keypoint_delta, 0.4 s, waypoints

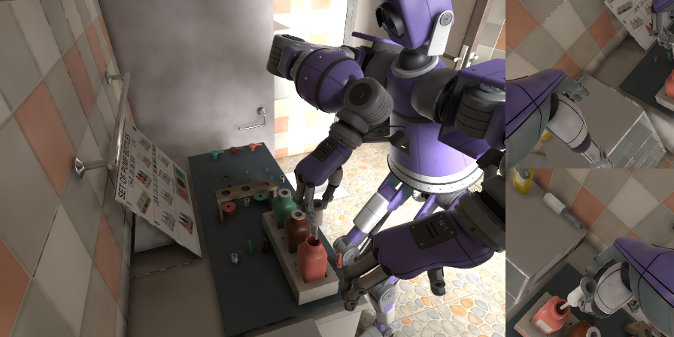R 106 418 453, -4 100 -1, -88 -4 -47, 16, tips 15 28 124, 24 61 125, 6 58 126, -10 44 56. L 168 372 243, 0 100 0, 100 0 -7, 96, tips 15 12 123, 21 -106 124, 4 -106 125, -13 -107 122. Base. Camera 1497, -3 57 82, 100 5 0

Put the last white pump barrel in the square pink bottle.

R506533501474500494499498508t501510497i499495499m499495498r500500500 L500501500 B500500500
